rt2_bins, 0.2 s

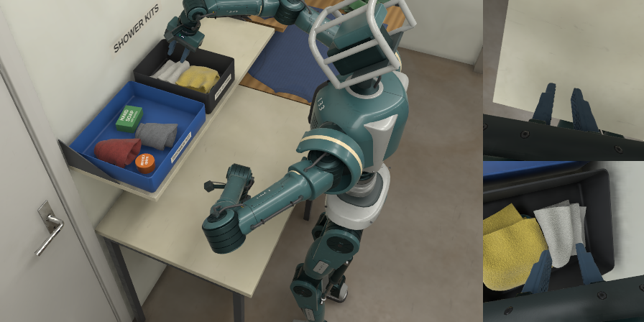R 642 -57 1246, 39 1 -92, 92 0 39, 36. L 313 241 929, 13 1 -99, 8 -100 0, 24. Base. Camera -107 1062 2255, 28 -59 -76, -91 -41 -1

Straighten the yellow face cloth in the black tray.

0 126 127 119 128 134 130 172 128 128 128 128 128 128 199 128 128 128
